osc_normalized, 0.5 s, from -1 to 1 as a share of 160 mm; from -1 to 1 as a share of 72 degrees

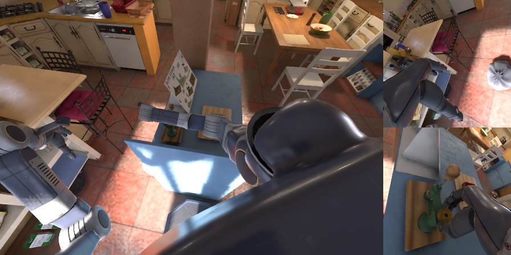R 565 -216 996, 0 0 -100, 26 -97 0, 31, tips 16 23 124, 24 68 125, 6 69 126, -10 43 56, -22 42 51. L 546 191 1209, 0 0 -100, -100 0 0, 96, tips 15 12 123, 21 -106 124, 4 -106 125, -13 -107 122, -28 -104 102. Base. Head -36 56. Camera 94 -41 1662, 46 -33 -83, -58 -81 0

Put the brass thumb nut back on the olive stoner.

[0.000, 0.000, -0.004, 0.000, 0.005, 0.808, 0.16, 0.003, -0.032, 0.002, 0.001, 0.039, 0.002, 0.000, 0.030, 0.000, 0.001, -0.006, 0.027, -0.001, -0.011, 0.018, -0.002, -0.005, 0.002, 0.000, 0.000, 0.000, -1.00, 0.000, 0.000, 0.000, 0.000, 0.000, 0.000, 0.000, 0.000, 0.000, 0.000, 0.000, 0.000, 0.000, 0.000, 0.000, 0.000, 0.000, 0.000, 0.000, 0.000]
